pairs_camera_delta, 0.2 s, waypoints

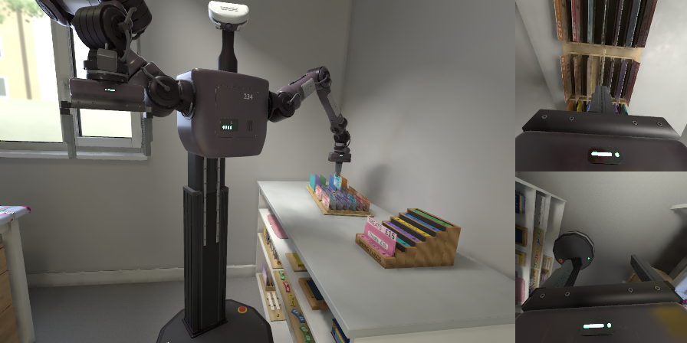R -271 -39 471, -5 98 19, -81 8 -58, 110. L 443 17 1397, -4 98 19, -100 -5 2, 0. Base. Camera 1198, 4 -98 -19

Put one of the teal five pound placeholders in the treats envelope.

R: position x=+0 y=+0 z=+0 rotation rx=+0.1 ry=+0.0 rz=+0.0 | L: position x=-3 y=-15 z=-51 rotation rx=+0.1 ry=-0.8 rz=+0.0 | base forward=+0 left=+0 turn_left=+0.0
